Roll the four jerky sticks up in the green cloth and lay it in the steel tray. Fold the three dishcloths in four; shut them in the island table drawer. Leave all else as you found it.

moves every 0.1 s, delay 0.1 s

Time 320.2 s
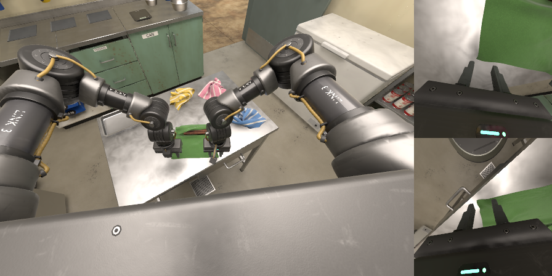C561 R509663316500600500400500499041e555557337 L459662316500600500600500501041e411554320 E493560

hold
hold
R494494516501500500500
R487489532503499500504
R483487541503499500500
R483489540503499500500
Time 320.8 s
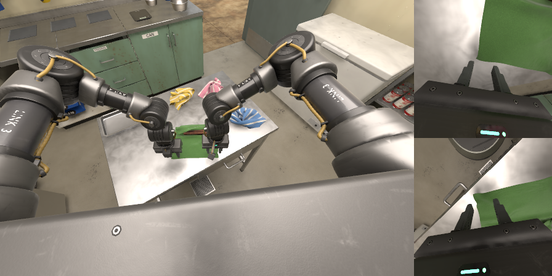C561 R506660325500600502400500498045e553554337 L459662316500600500600500501041e411554320 E493560

R484491540503500500500
R485493538504500501505e488491499
R485494538504499501500
R486496537504499501500
R485499540
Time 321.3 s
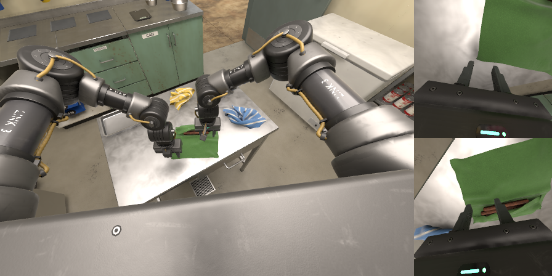C561 R498656344499600507400500497050e547550336 L459662316500600500600500501041e411554320 E493560

R485501541503499500500
R485503541503499500500
R486504539503499500500
R488505532503499501500
R491506525503499501500
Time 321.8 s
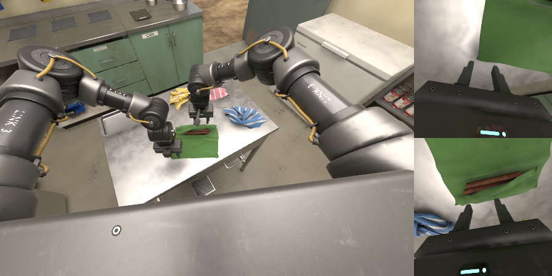C561 R491657365499599511400500495050e537554334 L459662316500600500600500501041e411554319 E493560

R494509515
R497511508
R499514504501500500500e495517497
R499516502
R499514501
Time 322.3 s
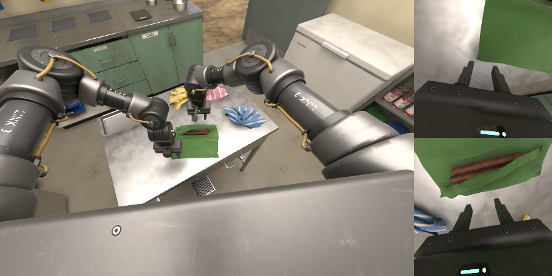C561 R489663371498599513400499495050e533562332 L459663316500600500600500501041e411554319 E493560

R500510501
R500506498
R500503495
R501501491
R502500489
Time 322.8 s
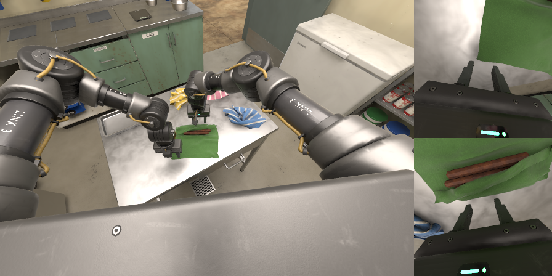C561 R489667370498599514400499495050e533564331 L459663316500600500600500501041e411554319 E493560

R502500486
R502499485
R502500485
R502500487
R501500488
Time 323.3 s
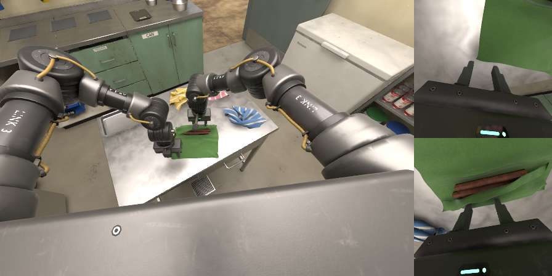C561 R490667363498599514400499495050e537563333 L459663316500600500600500501041e411554319 E493560

R501500489
R501501491
R501501491
R501501491
R501500491
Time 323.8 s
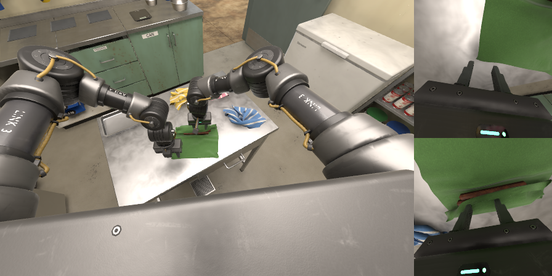C561 R490667358498599514400499495050e539562333 L459663316500600500600500501041e411554319 E493560

R501500491
R501501490
R501501489
R502501487
R502501486
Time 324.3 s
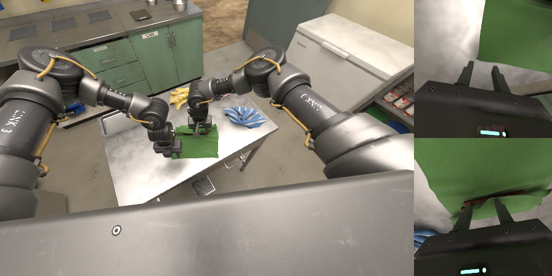C561 R491667353498599514400499495050e541563334 L459663316500600500600500501041e411554319 E493560

R503500484
R507494482498501499500
R512488479496501499500
R516484477495501500500
R519484475495501500497e518487505
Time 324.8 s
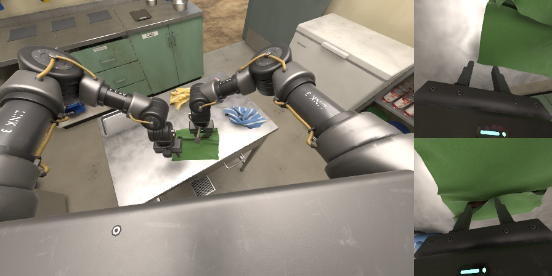C561 R494664343499599511400500496050e546560335 L459663316500600500600500501041e411554319 E493560

R518489475496501500500e516489504
R517496475496501499495
R515500475497501499500
R514500475497501499497
R514501473
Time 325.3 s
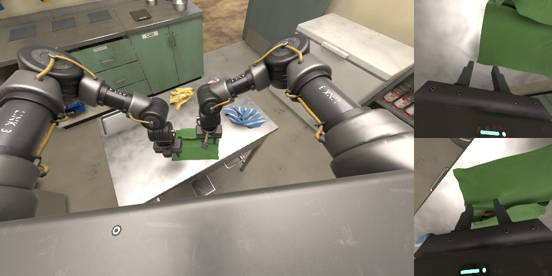C561 R503661331500600505400500497042e553558336 L459662316500600500600500501041e411554319 E493560

R514502473497500500500
R513503472497500500500
R512503474497501500500
R507502483
R503501493499500499497
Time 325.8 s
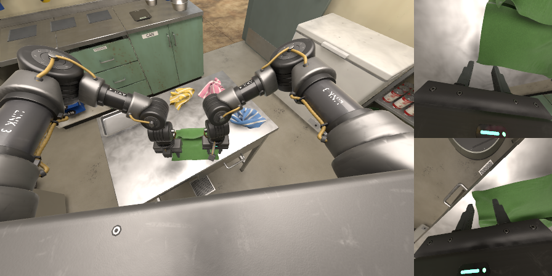C561 R509662318500600500400500499042e557561336 L459662316500600500600500501041e411554319 E493560

hold
R500500500500500500500
hold
hold
hold
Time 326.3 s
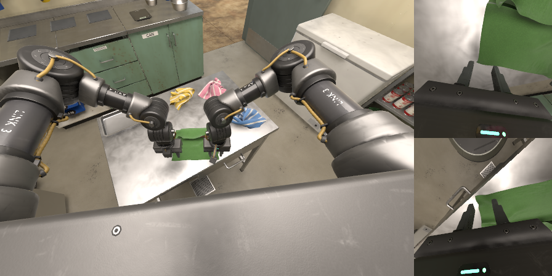C561 R509662317500600500400500499039e557561336 L459662316500600500600500501041e411554319 E493560

R500505498 L500505497500499500497
R501510497500499500496 L499509494500498500494e499513498
R502513496 L499512493
R502512497500499500494 L499511495500498500494
R502511498500499500500 L499510496
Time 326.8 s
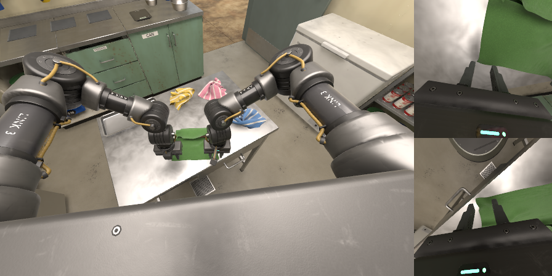C561 R510666316500600500400500498033e557564336 L458666314500600500600500503033e411559319 E493560

R501509499 L500509497501498501500
R500508499 L500508499
R500508499 L500508500
R500507500 L500507500
R500506500 L500506500
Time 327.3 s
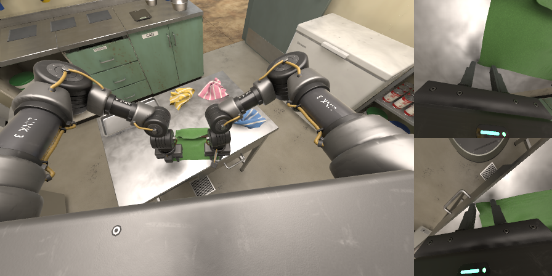C561 R510671315500600500400500497033e557568335 L458671313499600501600501505033e411563318 E493560

L500503500
hold
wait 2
R500501500 L500501500
L500502500
R500502500
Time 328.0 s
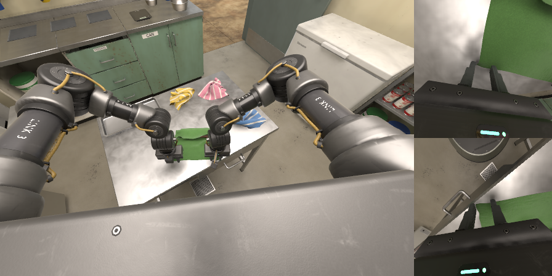C561 R510672315500600500400500497033e557569335 L458672313499600501600501505033e411564318 E493560

R500503500 L500503500
R499503500500500500495 L500503500499500500495
hold
L501503500
R500502500
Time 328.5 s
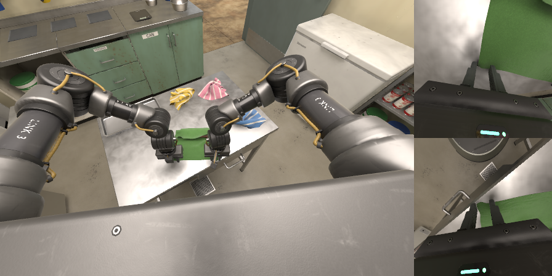C561 R510672316500600500400500497028e557569335 L458672313500600500600500505028e411564319 E493560

R499502500499500500495 L501502500500500500496
hold
R498503500500500500495 L502503500500500501495
R497503500 L503503500
R496502500500500500496 L503502501500500500496
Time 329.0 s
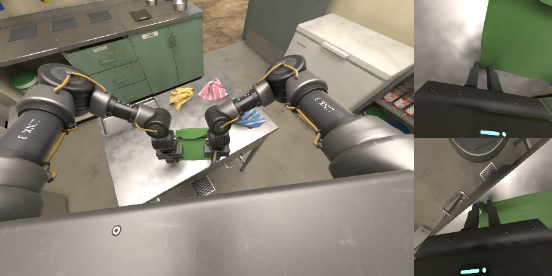C561 R509672315500600500400500497019e556569335 L459672313499600501600501505018e412564319 E493560

R496502501 L503502501
R496503501499500500495 L503503501499500500496
R497503500 L503503500
R498502500500500500497 L503502501500500500497
R498502500 L503502501
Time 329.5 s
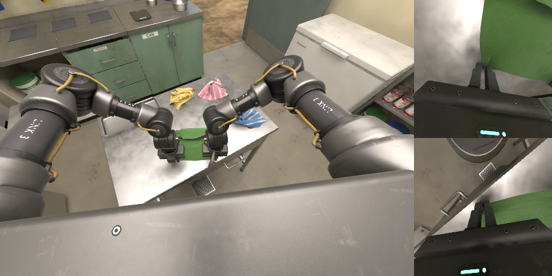C561 R507672316500600500400500497003e555569335 L461672313500600500600500505004e413564319 E493560

R498503500 L502502501500500501495
hold
R499502500 L501503500
hold
hold
R500503500
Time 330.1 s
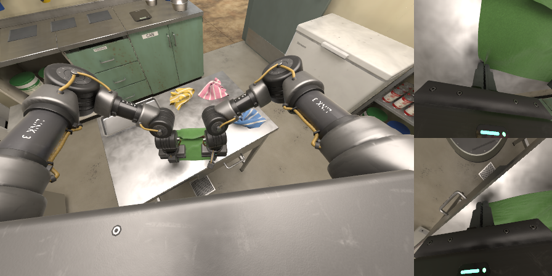C561 R507672316500600500400500497003e554569335 L461672313499600501600501505002e414564319 E493560

hold
L500502501
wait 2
R500502500 L500503500
hold
R500503500499500499495
hold
R500503500500500500500 L500502501
R500502500
hold
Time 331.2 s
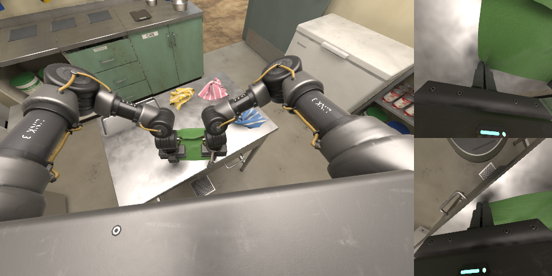C561 R507672315500600500400500497002e554569335 L461672313499600500600501505002e414564319 E493560

R500503500 L500503500
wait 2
L501502501
hold
L501503501
R500502500 L500503500
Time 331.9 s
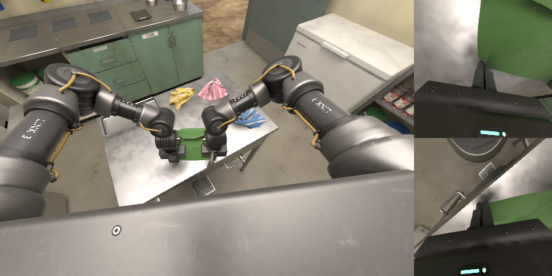C561 R507672316500600500400500497002e554569335 L462672314499600501600501505002e414564319 E493560

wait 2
R500493502 L500494502
R499484505 L500485505499500499500
R499478507499500500500 L500478507
R500477508 L499477507
R500476510 L499476510
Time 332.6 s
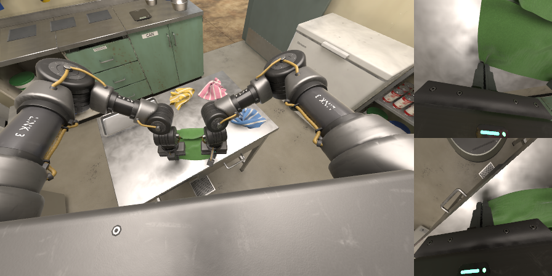C561 R507665317500600500400500497002e555563336 L462666315500600500600500505002e413558319 E493560

R499476512 L498475512
R498475515 L498475515
R498476517 L498476517
R497477519 L498477519
R497480520 L498480520e499480500
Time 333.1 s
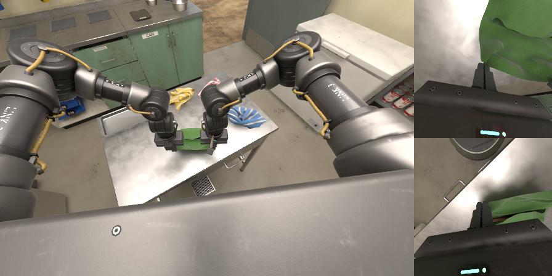C561 R506653324500600499400500497002e557553337 L461653322500600500600500505002e411548320 E493560

R498482522 L498482522
R498485524 L497485523
R497487525e499486500 L498487525
R497489526 L497489526
R497491526 L497491526
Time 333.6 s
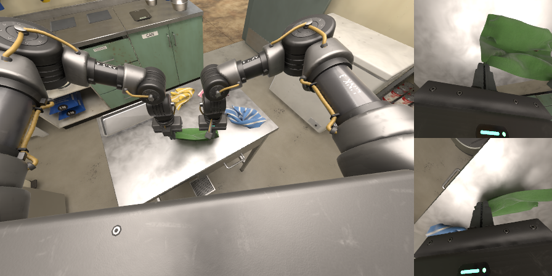C561 R504645336500600499400500497002e558546337 L460645334500600500600500505002e411541320 E493560

R497494525 L497494525
R497498524 L497498524
R498502522 L497502522
R498505520 L497505520
R497507520 L498507520
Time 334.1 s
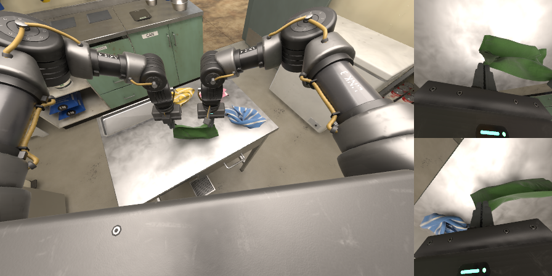C561 R503643348500600499400500497002e555545337 L458643346500600499600500505002e414541320 E493560

R497510519 L498510519
R498513518 L499512518
R498516517 L498515518
R499517516 L499517516
R499511511 L499512510
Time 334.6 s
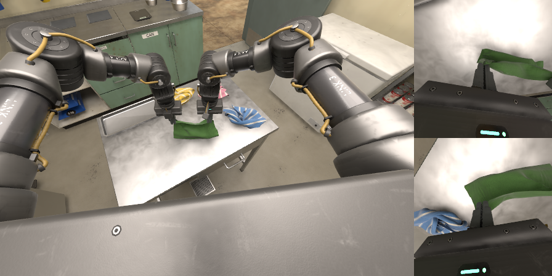C561 R502650358500600499400500497002e550551337 L457649356500600499600500505002e419547321 E493560

hold
R500500500 L500500500
hold
hold
hold
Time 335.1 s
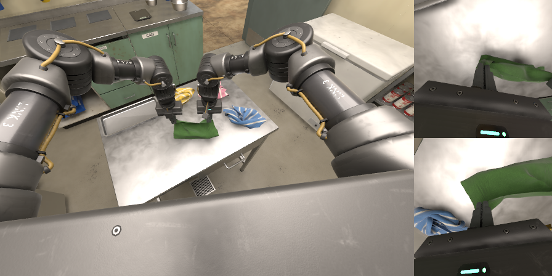C561 R502652360500600499400500497002e550552337 L457651358500600500600500505002e420548322 E493560

hold
hold
R500505507502500500500 L498505506501501500500
R501510514503500500500 L497511512503501500500
R501514517504500500500 L497514515504500500500
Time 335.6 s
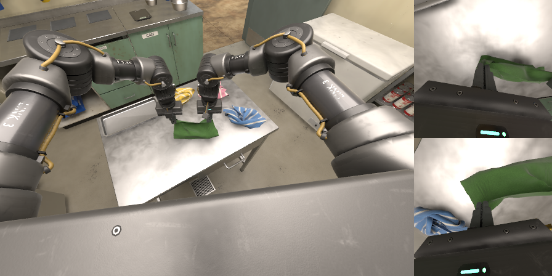C561 R502653362500600501400500497002e549553337 L457653359500600501600500504002e421550322 E493560

R500513517504500501500 L497513515504500500500
R499513514 L498513512
R499511511 L498512510
R499511509501500500500 L499511509501500501500
R499511508 L499511509
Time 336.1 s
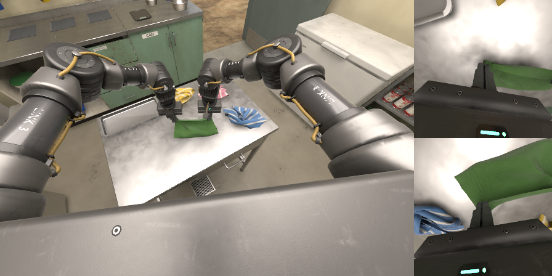C561 R502659369499600505400499497002e545558335 L455660366500600505600500504002e425556322 E493560

R499511507 L499510508
R499512506 L499511506
R499512505 L499512504
R499511504 L500512503
R499511502 L500512502e505515498
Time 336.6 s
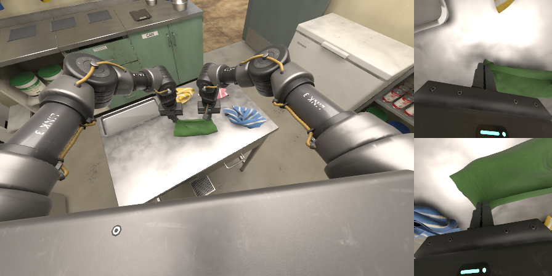C561 R502665372499600505400499497002e541564334 L455665369499600505600500504002e429561321 E493560

R500511501 L500511502e503516497
R500508501 L500507501
hold
L500500500
hold
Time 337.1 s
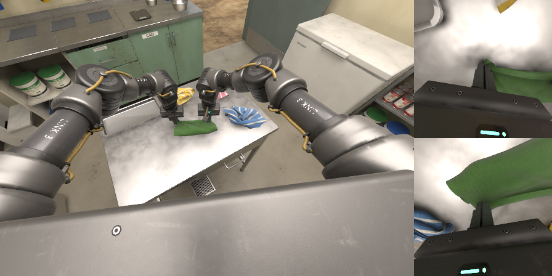C561 R501669373499600505400499497002e540566333 L455669370499600505600500504002e430566320 E493560

hold
R501497501 L499498501
R501495501500500500510 L498497501500499500510
R500496501500500500508 L498496501500499500508
R500498500
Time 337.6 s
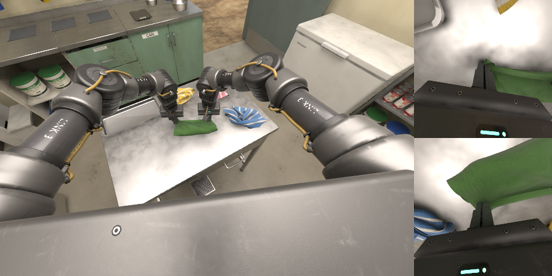C561 R502668373499600505400499497002e540565333 L455668370499600505600500505002e429565321 E493560

hold
hold
hold
hold
hold
